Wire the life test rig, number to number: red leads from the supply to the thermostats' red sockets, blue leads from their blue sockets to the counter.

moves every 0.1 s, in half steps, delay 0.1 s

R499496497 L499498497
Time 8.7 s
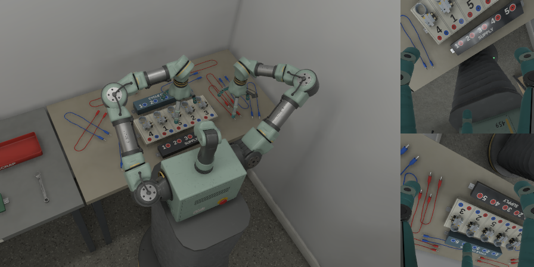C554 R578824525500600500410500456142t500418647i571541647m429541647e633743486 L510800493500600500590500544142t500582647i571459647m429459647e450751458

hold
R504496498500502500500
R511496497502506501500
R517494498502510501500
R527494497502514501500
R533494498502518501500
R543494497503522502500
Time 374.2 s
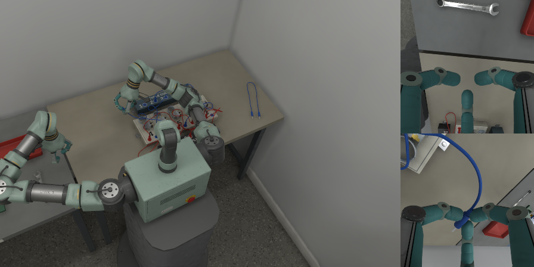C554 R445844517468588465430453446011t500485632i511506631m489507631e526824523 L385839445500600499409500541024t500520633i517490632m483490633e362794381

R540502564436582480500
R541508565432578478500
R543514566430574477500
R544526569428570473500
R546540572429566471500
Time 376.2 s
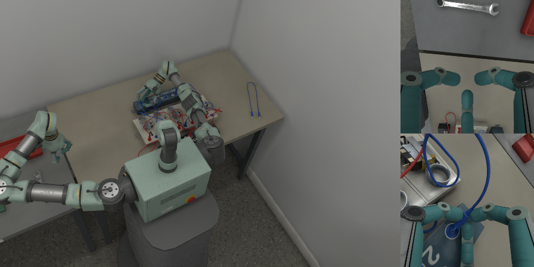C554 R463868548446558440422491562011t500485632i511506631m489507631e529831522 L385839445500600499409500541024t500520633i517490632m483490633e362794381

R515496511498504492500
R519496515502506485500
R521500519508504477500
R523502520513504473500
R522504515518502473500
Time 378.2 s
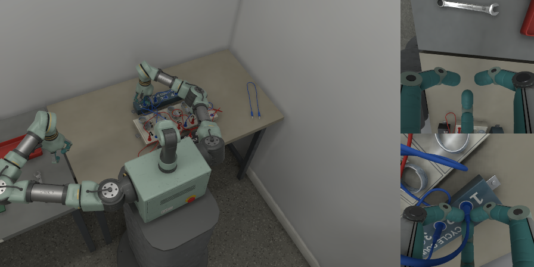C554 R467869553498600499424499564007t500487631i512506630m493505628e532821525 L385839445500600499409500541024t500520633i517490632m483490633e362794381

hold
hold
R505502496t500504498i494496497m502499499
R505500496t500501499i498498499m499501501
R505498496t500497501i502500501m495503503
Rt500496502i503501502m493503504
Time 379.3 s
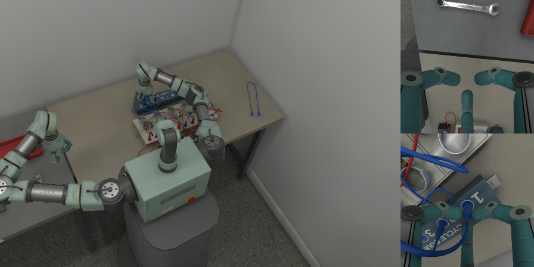C554 R467867552500600500424500564018t500483633i515508633m486508633e533819526 L385839445500600499409500542024t500520633i517490632m483490633e362794381

R503496499t500505500i496498500m504498500
Rt500505500m505497500
Rt500505500i495498500
Rt500505497i493496495m507496495
Rt500501500i499499500m501499500
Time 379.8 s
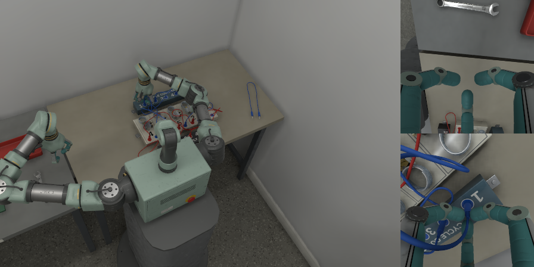C554 R467866552500600500424500564009t500488633i511506633m490506633e533818526 L385839445500600499409500541024t500520633i517490632m483490633e362794381

R503504499m499500500
R503508499
R503516499
R503518499
R503524499501500498500
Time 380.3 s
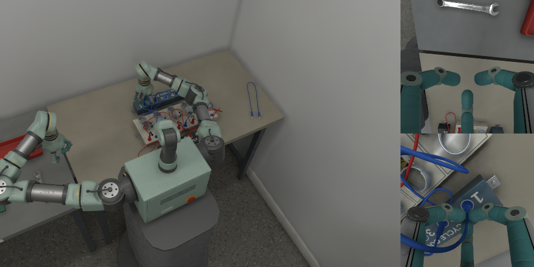C554 R467867552499600500424500564006t500489632i510505632m490506632e533819526 L385839445500600499409500541024t500520633i517490632m483490633e362794381

R504528500
Rt500501499i498499499m503498498
Rt500502498i496498497m505497497
R504510498
Rt500503499i495497498m506497498
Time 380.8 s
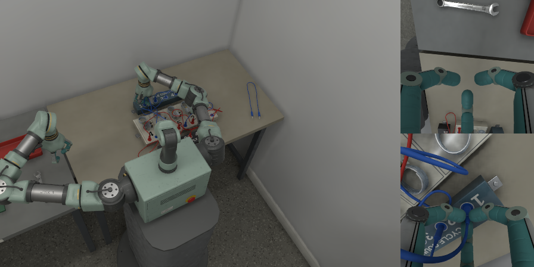C554 R467870552500600501424500564007t500489631i510506631m490505631e532821525 L385839445500600499409500542024t500520633i517490632m483490633e362794381

Rt500504499i494497497m506497497
Rm507496497
R504506498t500502499i496498497m505498497
R504500498500500500500t500494501i504502500m496502500
R503496499t500484502i513508501m487508501
R503492499t500481503i516509502m484510502
R504482498i514508501m486509501
R504470498i507504501m492504501
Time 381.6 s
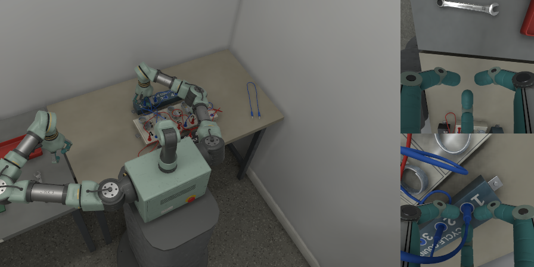C554 R467870552500600501424500565030t500476633i519511632m481511632e532820525 L385839446500600499409500542024t500520633i517490632m483490633e362794381

R504450498t500507499i496498500m504497500
R503426499i496498500m504497500
R501400498t500508499i496498500m505498500
R502376497t500504500i496498500m505498500
R502374497i496498500m504498500
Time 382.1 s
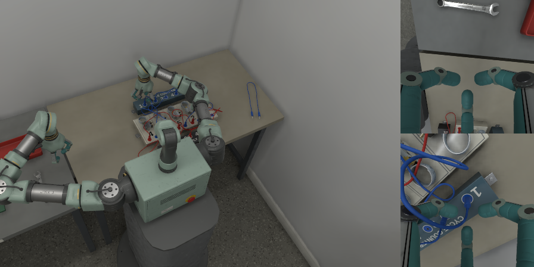C554 R467859552500600501424499565032t500478633i522513632m478512633e532813527 L385839445500600499409500541024t500520633i517490632m483490633e362794381

R504392498t500498500i499500500m501499500e489414503 Le500500504
R504426498498500499500t500504497i492496496m507495496
R504458498t500501500i498499500m501499500
Rt500505497i492495496m508496496
R503494499t500498501i501500501m499501501
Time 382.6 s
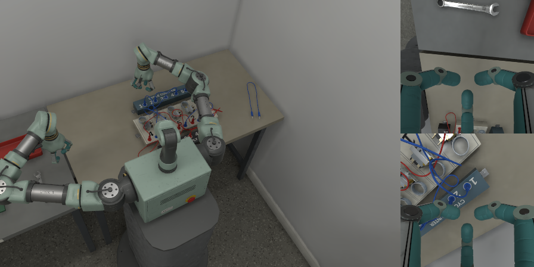C554 R467839552500600500424500564021t500481631i516509631m484509631e531798527 L385839445500600499409500541024t500520633i517490632m483490633e362794381

Rt500499501i502501502m498501502
hold
Rm498501501 B499499500
B493494499
B481485498
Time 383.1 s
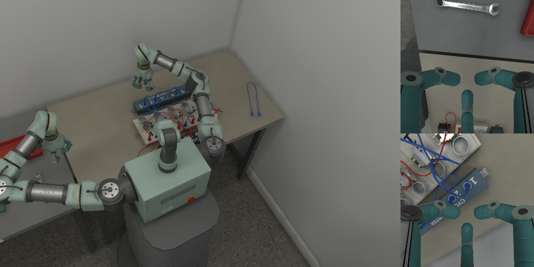C554 R467839552501600500424500564023t500480633i517510633m483510633e531797527 L385839445500600499409500542024t500520633i517490632m483490633e363794381

B469475498
B463470497
B463470497
B470476497
B483486499
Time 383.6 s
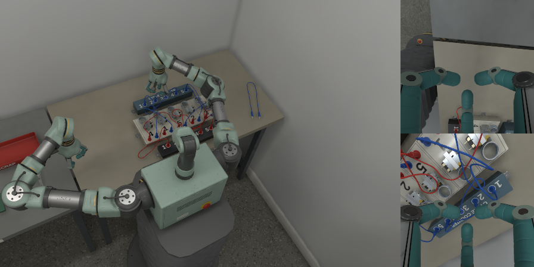C554 R488838545500600500424500565023t500480633i517510633m483510632e552797521 L405838439499600500409499542024t500520633i517490632m483490633e380794375

hold
hold
hold
hold
hold
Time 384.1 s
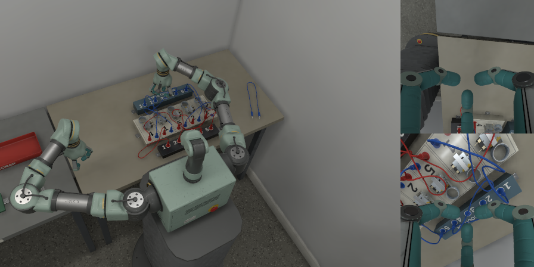C554 R490840544501600500424501565023t500480633i517510633m483510632e555797518 L407840439500600499409501542024t500520633i517490632m483490633e385794374

hold
hold
hold
hold
hold
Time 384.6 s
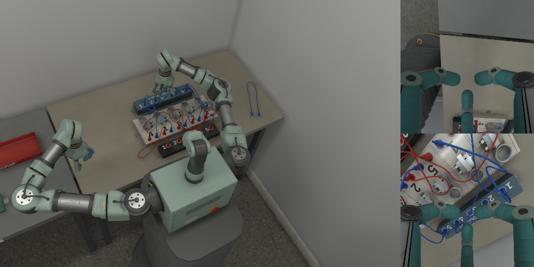C554 R493838543500600500424500565023t500480633i517510633m483510632e556797518 L409838438500600500409500542024t500520633i517490632m483490633e385794373

hold
hold
hold
R534500501500478500500
R564504502500452500500
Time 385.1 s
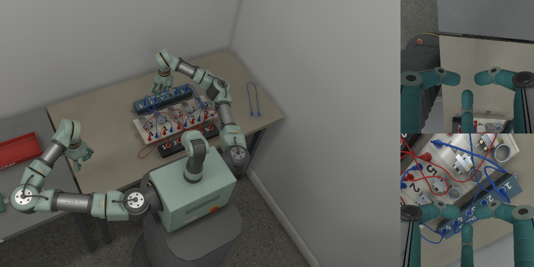C554 R492839543500600500424500565023t500480633i517510633m483510632e556797518 L409839438500600499409500542024t500520633i517490632m483490633e385794373

R592504504500426500500
R606506503500408500500
R611506503500400500500
R608506504500396500500
R606506503498394499500
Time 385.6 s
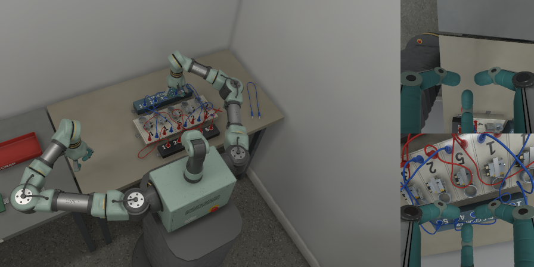C554 R509840544500600501402500521023t500480633i517510633m483510632e573796519 L409839438500600499409500543024t500520633i517490632m483490633e385794373

R604508504498394499500
R605508502498394499500
R605508502500394500500
R605508502500394500500
R605510502500394500500
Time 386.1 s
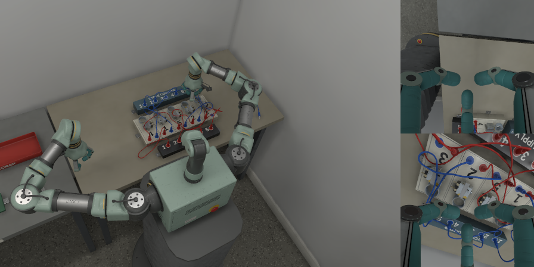C554 R530842546500600500415500448023t500480633i517510633m483510632e594794516 L409839438500600499409500542024t500520633i517490632m483490633e385794373

R604510504500394500500
R606512503500394500500
R605512505500394500500
R606514503501394498500
R606514503501394498500 L501498498
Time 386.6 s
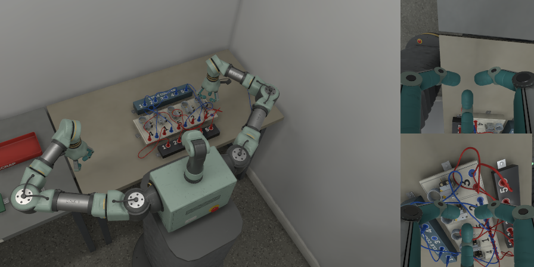C554 R552845547500600500475500403023t500480633i517510633m483510632e612792509 L409839438500600499409500542024t500520633i517490632m483490633e385794373

R606516503501394498500
R606516503500396500500
R606518503500398500500
R608520504500400500500
R609522502501400498500
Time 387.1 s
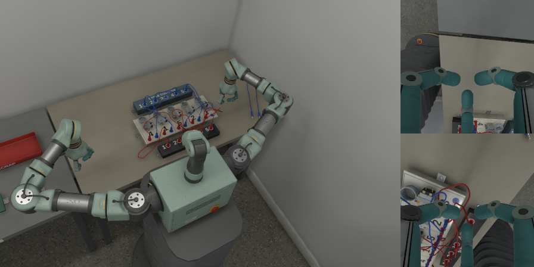C554 R575849548500600500548500412023t500480633i517510633m483510632e627793500 L409839438500600499409500542024t500520633i517490632m483490633e385794374

R609524502501402498500
R612526502501402498500
R618534503500404500500
R623544503500408500500
R623556503500426500500
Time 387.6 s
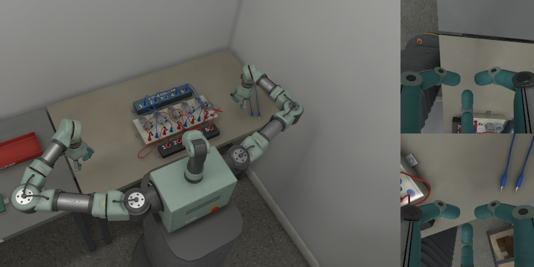C554 R598854549500600500593500464023t500480633i517510633m483510632e638796491 L409839438500600499409500542024t500520633i517490632m483490633e385794374

R614566503501444498500
R586568503501468498500
R555562501
R526540499
hold
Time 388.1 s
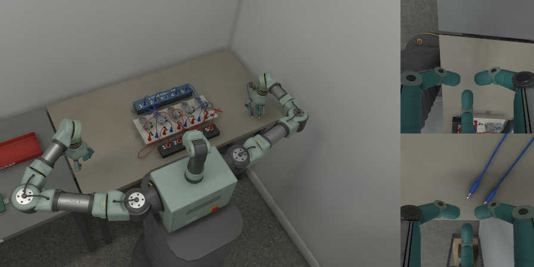C554 R619868551500600500600500501023t500480633i517510633m483510632e643800485 L409839438500600499409500542024t500520633i517490632m483490633e385794374

hold
hold
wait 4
R497496498
hold
hold
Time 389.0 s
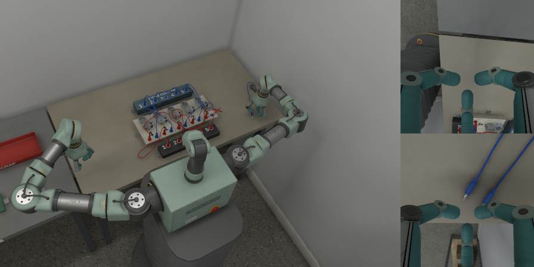C554 R620871551500600500600500502023t500480633i517510633m483510632e643800485 L409839438500600499409500542024t500520633i517490632m483490633e385794374

hold
R499512511500498500500
R498528524
R496550535
R496560539
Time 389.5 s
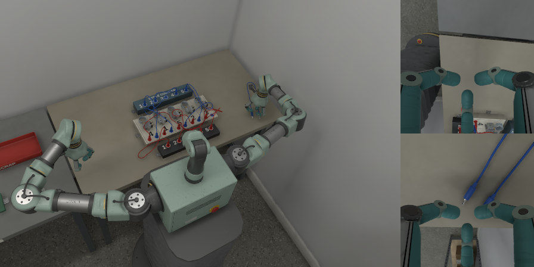C554 R620874553500600500600500502023t500480633i517510633m483510632e641800486 L409839438500600499409500542024t500520633i517490632m483490633e385794374

R497560530
R499548518502500501500
R499534506
R500522500t500505500i496498500m503498500
Rt500506500i495497500m504498500
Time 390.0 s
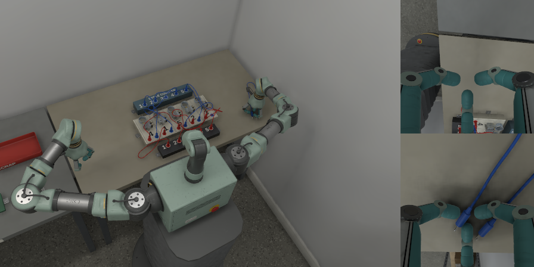C554 R619885559500600500600500502023t500480633i517510633m483510632e635803493 L409839438500600499409500543024t500520633i517490632m483490633e385794374

Rm504498500
Rt500499500i496497500m502499500
Rt500500499i499499499m502499499
Rt500503498i496497497m504497497
Rt500506496i494496495m507495495
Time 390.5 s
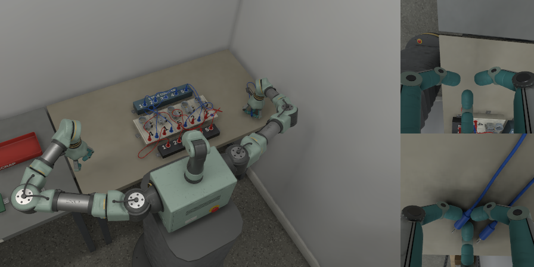C554 R619886559500600500600500502015t500484632i512507632m486508632e635803493 L409839438500600499409500542024t500520633i517490632m483490633e385794374

hold
Rt500506497
Ri497497498
Rm503495498
Ri497496498
hold
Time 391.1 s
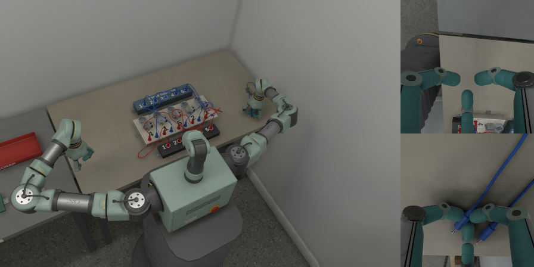C554 R619886559500600500600500503010t500485631i510507631m489507630e635804493 L409839438500600499409500542024t500520633i517490632m483490633e385794374

hold
hold
R499490497
R499476497
R501454498
R501438498
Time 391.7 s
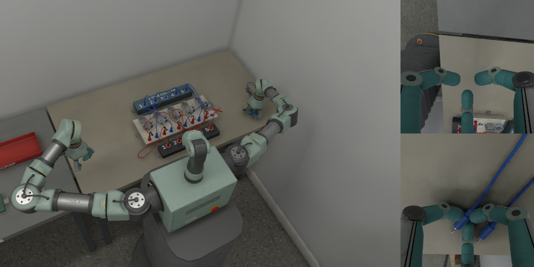C554 R619885558500600500600500502010t500485632i509507631m489507631e635803493 L409839438500600499409500542024t500520633i517490632m483490633e385794374

R499448497
Rt500506496i498495498m503494497
R499486497
hold
hold
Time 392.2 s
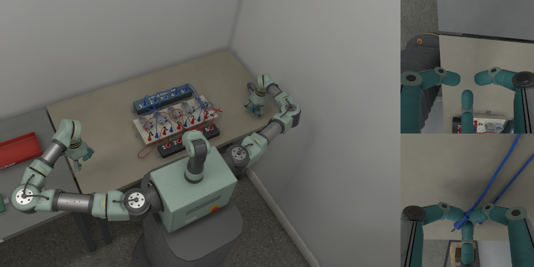C554 R619877558500600500600500502010t500485632i510506631m489507631e637801492 L409839438500600499409500542024t500520633i517490632m483490633e385794374

hold
R495462497
R489426496501502498500
R466386492507514488500e505466496 Le501500505
R442366485514528476500
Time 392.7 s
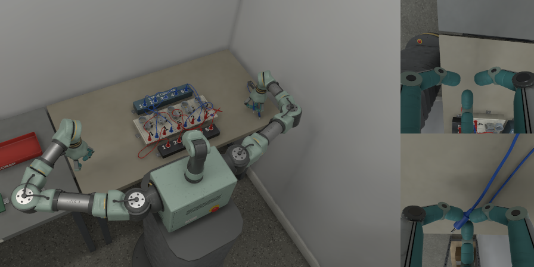C554 R618870558500600500600500502010t500485632i510506631m489507631e637800491 L409839438500600499409500542024t500520633i517490632m483490633e385794374

R412372480526546462500
R392394475538562453500i499495498m502494497
R379428475550570448500
R374454474559572449500e405456577
R380482476562566455500t500507497i494497496m506496496e380450586
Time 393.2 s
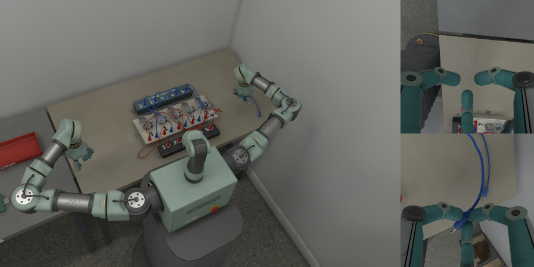C554 R600848555532593517590476463010t500485632i510506631m489506631e634793494 L409839438500600499409500542024t500520633i517490632m483490633e385794374

R388500478562558459500e359444586
R394522476561552466500e338452583
R397542476561544470500e315470579
R403572477552534477500e315502567
R414594481542524483500e330532553
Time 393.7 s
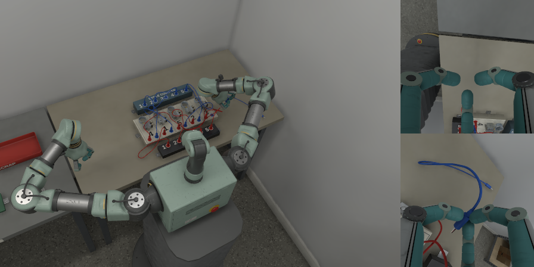C554 R577851551566567534560481422009t500486632i508507631m490507631e605783511 L409839438500600499409500543024t500520633i517490632m483490633e385794374

R441598487526514492500e372552535
R468586491
R490554494504504500500
hold
R501506498
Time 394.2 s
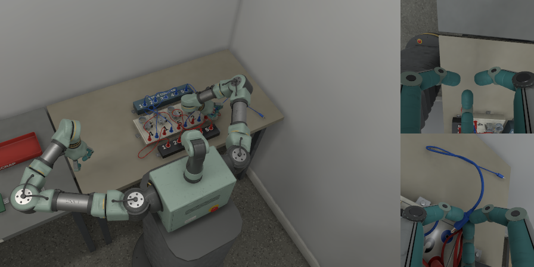C554 R567868549573558538552490415009t500486632i508507631m491508631e581790519 L409839438500600499409500543024t500520633i517490632m483490633e385794374

hold
hold
hold
hold
hold
R505500499
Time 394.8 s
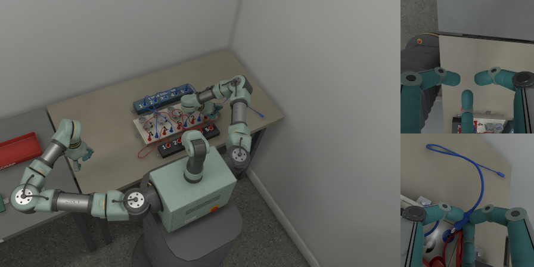C554 R567868549572558537552490415008t500486632i508507631m491508631e580791519 L409839438500600499409500542024t500520633i517490632m483490633e385794374

hold
hold
hold
R492504498
R485508498
R481512496
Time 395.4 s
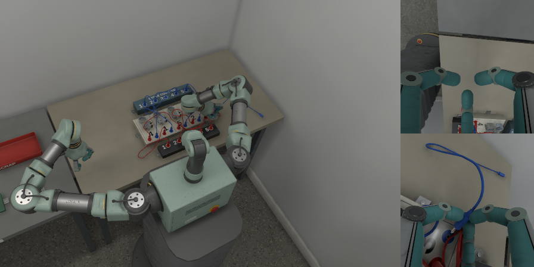C554 R567869549572558537552490415008t500486632i508507631m491508631e580791519 L409839438500600499409500542024t500520633i517490632m483490633e385794374

R487514495
R491512495
R497508494
R502504492
R507502488
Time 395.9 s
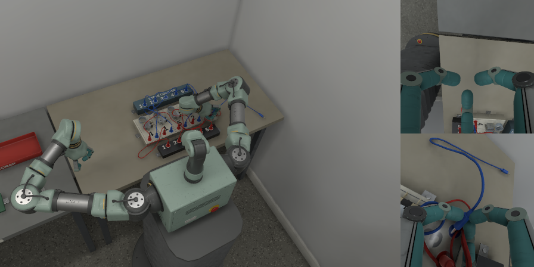C554 R565871548572558537552490415008t500486632i508507631m492508630e578793519 L409839438500600499409500543024t500520633i517490632m483490633e385794374

R513500485
R517500482
R517500482501498498500
R517500482
hold
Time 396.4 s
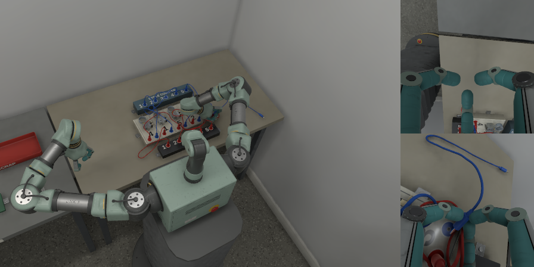C554 R567872546572559537552491415008t500486632i508507631m492508630e580793519 L409839438500600499409500542024t500520633i517490632m483490633e385794374

R509496492
R505492499
R501486505
R499482513
R498482520
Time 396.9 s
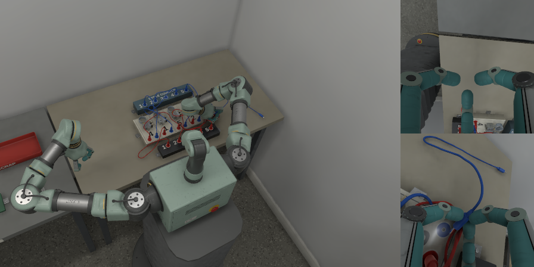C554 R568871545572558537552490415008t500486632i507507630m492508630e581793519 L409839438500600499409500542024t500520633i517490632m483490633e385794373

R501486519
R501490514
R502494508
hold
hold
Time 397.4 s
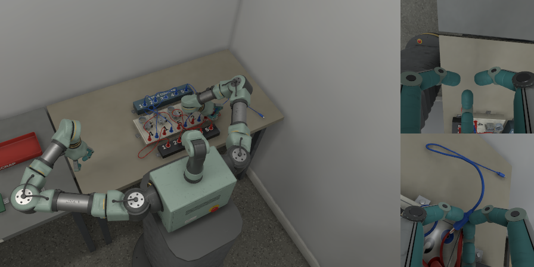C554 R568869549572558538552490415008t500486632i507507630m492508630e580791519 L409839438500600499409500542024t500520633i517490632m483490633e385794374

hold
R501468503500496500500
R499440506500490500500
R496418516500480500500
R491416525497470501500
R486424540497460501500
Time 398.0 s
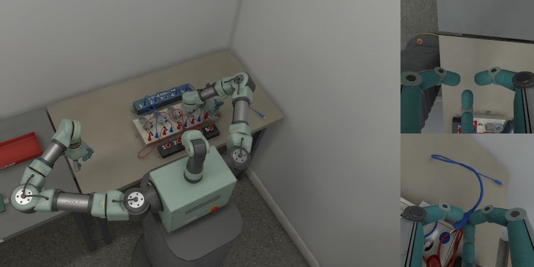C554 R567860551569558543558490419008t500486632i507507630m492508630e582785518 L409839438500600499409500543024t500520633i517490632m483490633e385794374

R479436553497456501500
R476470558500462500500
R477504553500472500500
R486542529500484500500
R500564500
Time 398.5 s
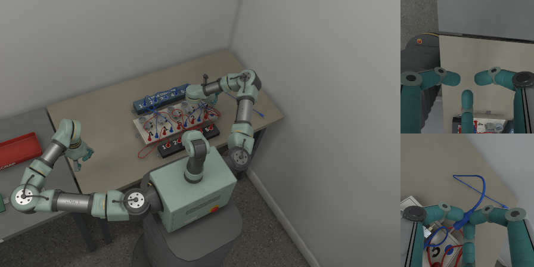C554 R562852562556559558577489437008t500486632i507507630m492508630e587778515 L409839438500600499409500542024t500520633i517490632m483490633e385794374

R514572471
R523570451e496534507
R528556442e495520504
R527542444e489510503
R517524462e492502502
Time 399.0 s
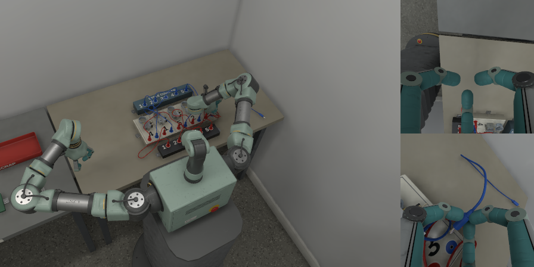C554 R565866555555559559578489438008t500486632i507507630m492508630e586785517 L409839438500600499409500543024t500520633i517490632m483490633e385794374

R509510480
hold
hold
hold
R500508491
R498520487
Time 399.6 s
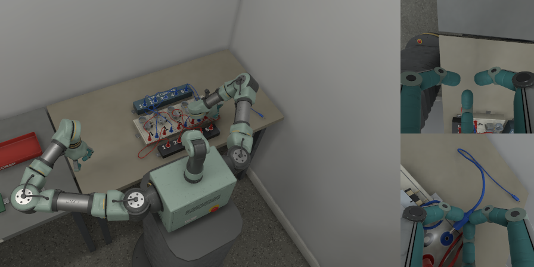C554 R567869552555559559578489438008t500486632i507507630m492508630e585785517 L409839438500600499409500542024t500520633i517490632m483490633e385794374

R496522484
R494516487e479510504
R491506488502500501500
R490500485504502505500
R486494480503504511500m503495498
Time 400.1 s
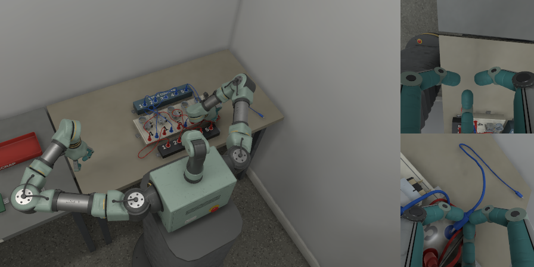C554 R565872550555559560578490438008t500486632i508507631m492508630e583787518 L409839438500600499409500543024t500520633i517490632m483490633e385794374

R482494476500506516500t500507496i495494496m503495497
R478496474494506522500
R478500474487504527500m503494496
R484504479483502525500
R492504491482502524500
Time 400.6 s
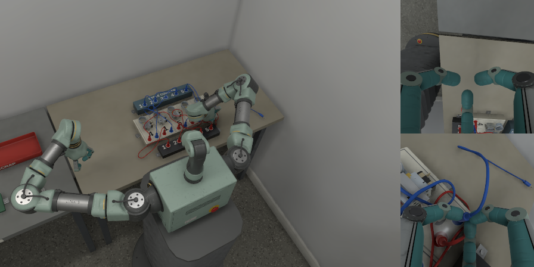C554 R561871545549567556576498435008t500485633i508507630m494508631e586787517 L409839438500600499409500542024t500520633i517490632m483490633e385794374

R498504496477500524500
R500502500471500527500
R504502500465500529500
R506502501464500530500
R507502499463500532500
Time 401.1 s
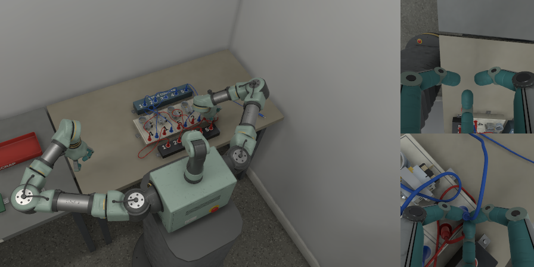C554 R560872544536584541576500435007t500485633i509507631m494507630e599788514 L409839438500600499409500542024t500520633i517490632m483490633e385794374

R507502499463500532500
R505500499462500534500
R504498498462498534500
R503498499463498532500
R501498503466500531500
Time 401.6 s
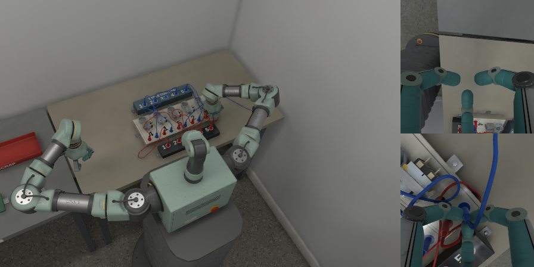C554 R560873544515597517576500435006t500485633i508508631m494504629e613792509 L409839438500600499409500542024t500520633i517490632m483490633e385794374

R501498507472500525500
R502498508479500520500
hold
R499496502494500506500
hold
